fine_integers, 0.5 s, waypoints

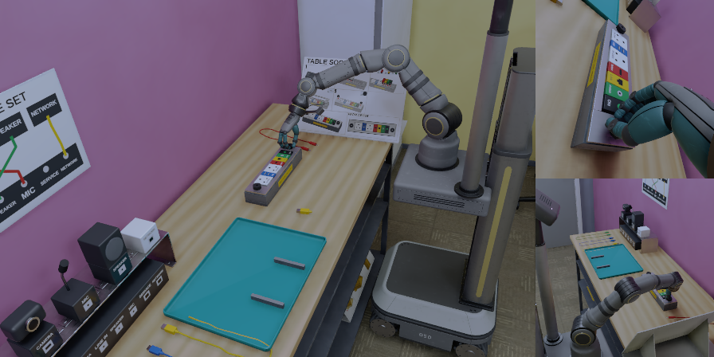R 556 169 66, 0 0 -100, 48 88 0, 8, tips 24 32 101, 20 51 103, 5 56 104. Base. Camera -51 1486 900, 40 -73 -56, -90 -42 -10
55613,16908,6568,-7759,-30421,-53,848,2390,3220,10132,1968,5051,10341,522,5604,10447,0,0,0

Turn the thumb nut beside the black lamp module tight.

55998,16574,6627,-8036,-30387,-25,0,1782,4640,9665,1849,4152,10086,399,4282,10027,3,2,-2
